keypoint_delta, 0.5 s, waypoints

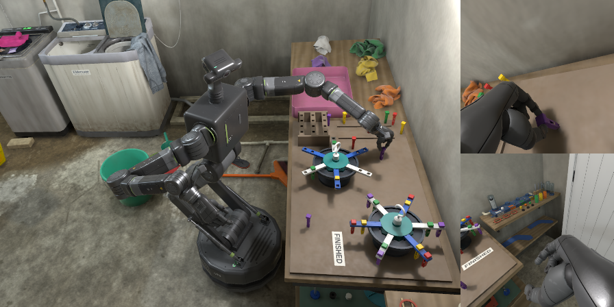R -134 1083 882, 62 76 20, 31 -1 -95, 23, tips 14 20 124, 15 74 125, 7 43 74, -10 41 66, -21 40 60. L 585 1263 1377, 0 100 0, -90 0 -43, 6, tips 15 -31 124, 16 -60 125, 7 -44 71, -10 -40 63, -21 -39 57. Base. Camera 1352, -8 66 75, 99 12 0

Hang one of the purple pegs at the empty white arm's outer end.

R500500500498500505501500496t500500500i500500500m500500500r500500500l500500500 L463438443504501510497501491t501491498i501510497m500500495r500500495l500499496 B500500500
